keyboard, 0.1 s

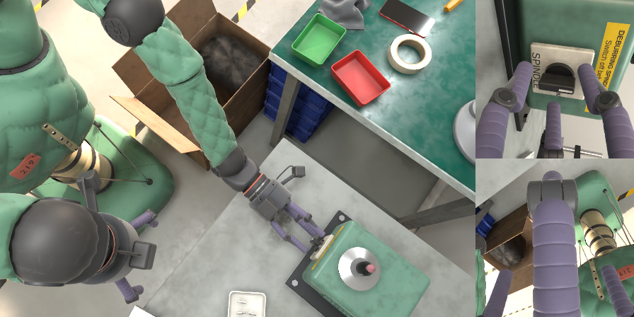R -167 585 24, 0 100 0, -63 0 -78, 102. L 158 804 67, 74 17 -65, 45 -84 29, 46. Camera 1659, 0 96 29, 100 0 0

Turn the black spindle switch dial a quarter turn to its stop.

-
